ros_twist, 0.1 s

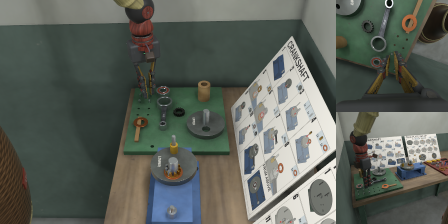R 611 199 66, 0 -1 -100, -100 -3 0, 13. Camera 418 -713 743, 21 74 -64, 95 -31 -4

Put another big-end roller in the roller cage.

twist: {linear: {x: -0.003, y: 0.000, z: -0.001}, angular: {x: 0.01, y: 0.02, z: 0.03}}
gripper: {position: 0.013}
